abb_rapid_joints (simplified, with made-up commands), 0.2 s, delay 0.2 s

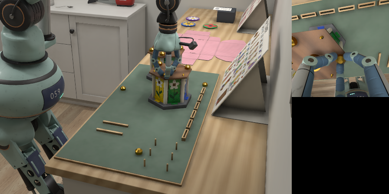R joints -7 28 101 -1 44 136, 485 59 145, 0 0 -100, -62 -78 0, 17, tips 0 -16 146, 14 8 146, -15 8 146. Torso joints 286. Base. Camera 767 -1017 634, -28 84 -46, 95 32 0
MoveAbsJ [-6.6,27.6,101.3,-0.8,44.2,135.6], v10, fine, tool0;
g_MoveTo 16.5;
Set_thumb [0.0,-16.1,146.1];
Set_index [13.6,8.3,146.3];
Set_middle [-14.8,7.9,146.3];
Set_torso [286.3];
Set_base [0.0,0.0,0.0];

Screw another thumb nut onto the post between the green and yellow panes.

MoveAbsJ [-6.8,27.4,101.2,-1.3,44.5,166.7], v10, fine, tool0;
g_MoveTo 25.3;
Set_thumb [0.0,-21.4,146.5];
Set_index [17.4,10.1,147.0];
Set_middle [-19.1,10.7,146.7];
Set_base [-0.1,0.3,0.0];
